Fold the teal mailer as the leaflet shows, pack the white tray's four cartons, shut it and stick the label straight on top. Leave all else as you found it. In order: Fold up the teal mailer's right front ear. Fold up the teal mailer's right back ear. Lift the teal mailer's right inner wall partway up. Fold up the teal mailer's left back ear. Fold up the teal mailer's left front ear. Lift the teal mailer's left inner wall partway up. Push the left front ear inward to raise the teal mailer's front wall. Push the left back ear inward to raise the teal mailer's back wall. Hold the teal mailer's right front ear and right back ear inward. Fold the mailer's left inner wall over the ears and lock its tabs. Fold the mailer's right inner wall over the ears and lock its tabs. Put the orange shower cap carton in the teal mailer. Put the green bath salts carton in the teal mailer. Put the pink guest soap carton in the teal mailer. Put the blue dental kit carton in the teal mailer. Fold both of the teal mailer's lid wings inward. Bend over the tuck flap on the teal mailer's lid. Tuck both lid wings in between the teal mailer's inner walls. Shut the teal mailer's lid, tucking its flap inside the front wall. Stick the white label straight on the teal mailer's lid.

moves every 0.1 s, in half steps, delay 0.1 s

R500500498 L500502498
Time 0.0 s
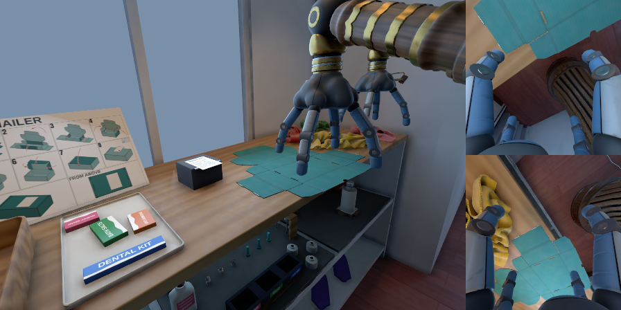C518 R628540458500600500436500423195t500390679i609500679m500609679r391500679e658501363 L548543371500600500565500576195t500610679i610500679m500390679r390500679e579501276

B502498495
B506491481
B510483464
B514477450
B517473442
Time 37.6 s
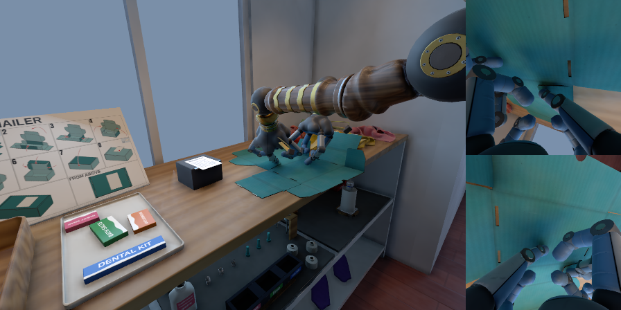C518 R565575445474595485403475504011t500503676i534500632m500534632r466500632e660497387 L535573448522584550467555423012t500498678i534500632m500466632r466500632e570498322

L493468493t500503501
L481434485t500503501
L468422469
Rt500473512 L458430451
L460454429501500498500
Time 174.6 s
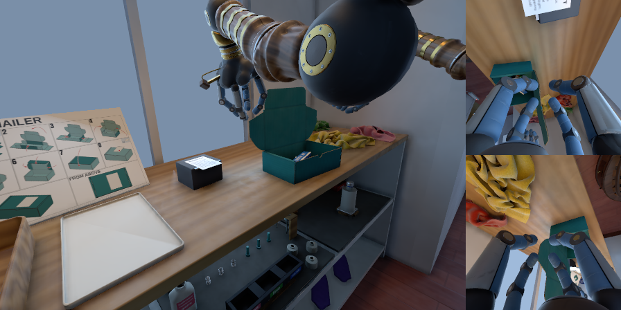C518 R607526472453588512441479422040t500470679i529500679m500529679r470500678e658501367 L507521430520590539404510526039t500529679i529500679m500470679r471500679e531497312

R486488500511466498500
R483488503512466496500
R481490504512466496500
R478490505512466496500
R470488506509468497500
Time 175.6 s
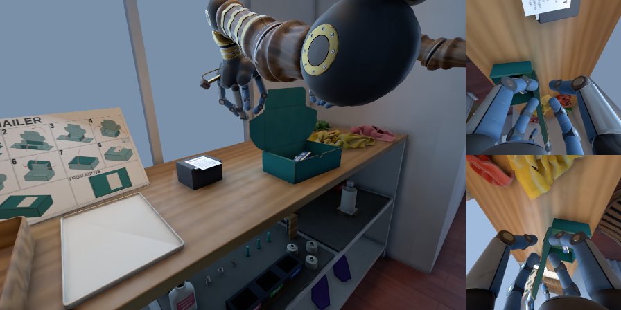C518 R586521478457590499488493401040t500470679i529500679m500529679r470500679e666493392 L507521430519590540404510525039t500529679i529500679m500470679r471500679e531497312

R488500500500502500500
L501500496
R502500497
hold
hold
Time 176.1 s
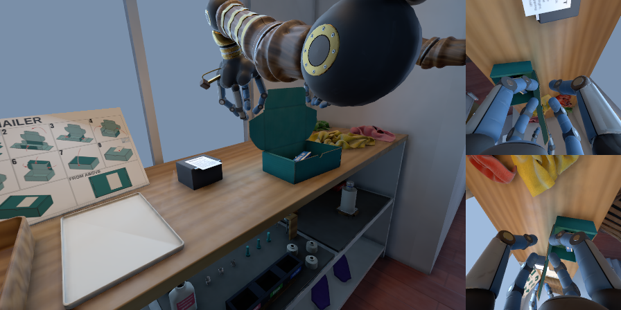C518 R583521479457590498487492401040t500470679i529500679m500529679r470500679e665492396 L507521429519590540404510525039t500529679i529500679m500470679r471500679e531497312

hold
Re488502497
Re475506491
Re472506491
Re476506494
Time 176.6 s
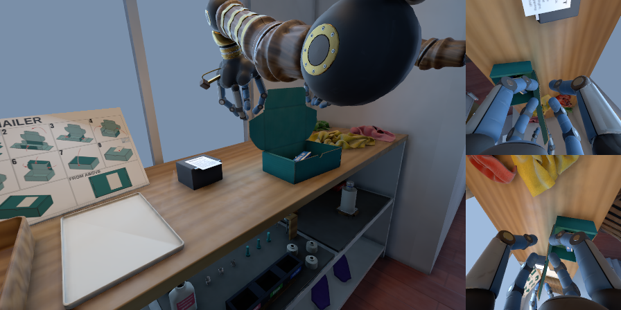C518 R583521479457590498487492401040t500470679i529500679m500529679r470500679e662493395 L507521430519590540404510525039t500529679i529500679m500470679r471500679e531497312

Re476504494
Re476504494
Re477502495
Re479502496
Re479502496
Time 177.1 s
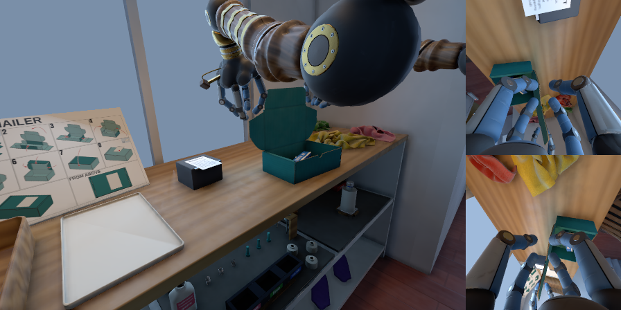C518 R583521479457590498487492401040t500470679i529500679m500529679r470500679e656494392 L507521430519590540404510525039t500529679i529500679m500470679r471500679e531497312

Re479502496
Re479502496
Re481500497
Re481500497
Re481500497
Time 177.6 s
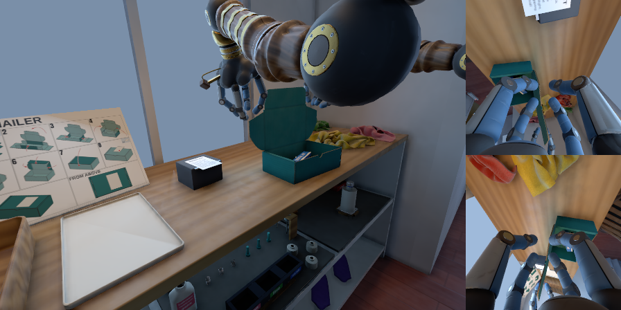C518 R583521479457590498487492401040t500470679i529500679m500529679r470500679e650495390 L507521430519590540404510525039t500529679i529500679m500470679r471500679e531497312

R499510494t500504500i496500500m500496500r504500500 L506510499t500496500i496500500m500504500r505500500
R498530484501506503500t500505500i495500500 L515530503503500502500t500495500i495500500
R495544478502510504500t500505500i495500500m500495500r505500500 L521546504t500495500i495500500m500505500r506500500
R490544482t500505500i495500500m500495500r505500500 L519546503503500502500t500495500i495500500m500505500r506500500
R489536488t500505500i495500500m500495500r505500500 L512536503t500495500i495500500m500505500r506500500
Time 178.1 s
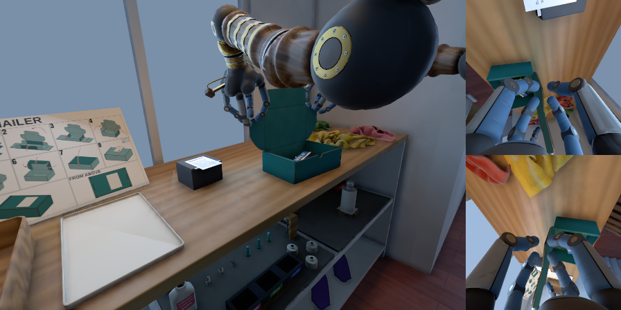C518 R582528476455589501483492402031t500475679i525500679m500525679r475500679e648497384 L510528431519589541404508526030t500524679i525500679m500474679r476500679e534498310

R494520494t500505500i495500500m500495500r505500500 L506520502t500495500i495500500m500505500r506500500
Rt500505500i494500500m500495500r505500500 L503506499500500500500t500495500i494500500m500505500r506500500
Rt500505500i494500500m500495500r505500500 Lt500495500i494500500m500505500r506500500
Rt500505500i494500500m500495500r505500500 Lt500495500i494500500m500505500r506500500
R499500497t500505500i494500499m500495500r505500500 Lt500495500i494500499m500505500r507500499
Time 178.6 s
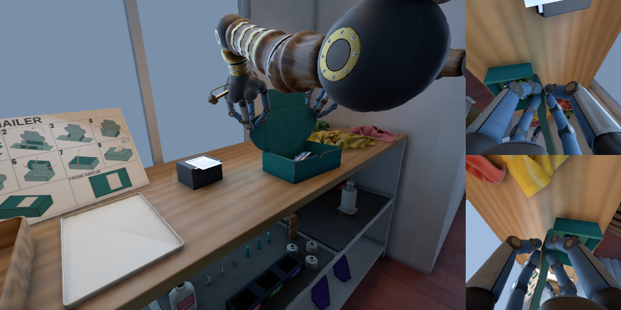C518 R580532475455589501483493402016t500483679i517500680m500518679r482500679e648498381 L512532431518589541404508526015t500516679i517500680m500482679r484500680e535498309

Rt500505500i498500499m500494500r506500500 Lt500495500i499500499m500506500r502499499
Rt500501500m500494500r500500499 Lt500499500m500506500
R501500496500504500500t500503499i495500498m500497498r504500498 L502502497500496500500t500499499i497501498m500502499r503499498
R505500489497516501500t500510494i483499491m500486491r515500491 L507502490499482497500t500492496i487501494m500510494r514499493
R506500483494528501500t500518489i475499485m500477484r525501485 L513500484497472493500t500485491i477501487m500520486r524499486
